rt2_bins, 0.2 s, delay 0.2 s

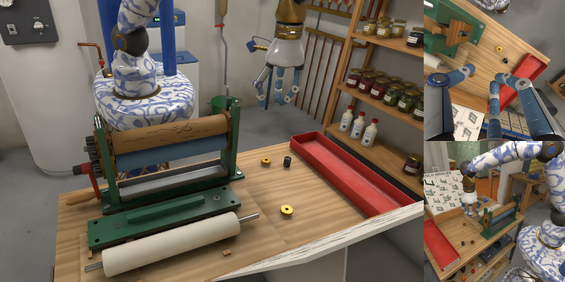R 454 289 226, 1 0 -100, 1 100 0, 28, tips 0 -47 147, 8 5 147, -8 5 147. Base. Camera 987 -124 519, -77 34 -54, 39 92 2

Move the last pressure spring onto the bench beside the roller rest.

0 125 96 140 128 128 128 205 128 128 128 128 128 128 128 128 128 128 128 128
